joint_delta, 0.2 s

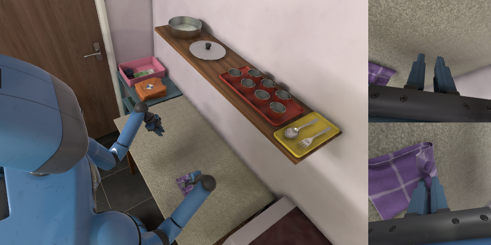R joints -14 15 95 32 -96 28, 520 16 75, 6 55 -83, 10 82 56, 11. L joints 28 12 112 26 -109 -71, 516 344 130, 38 -27 -88, 79 60 16, 20. Torso joints 664. Base. Camera 127 -370 1147, 41 52 -75, 83 -55 7

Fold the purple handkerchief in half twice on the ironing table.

R527479500536523472496 B500500500
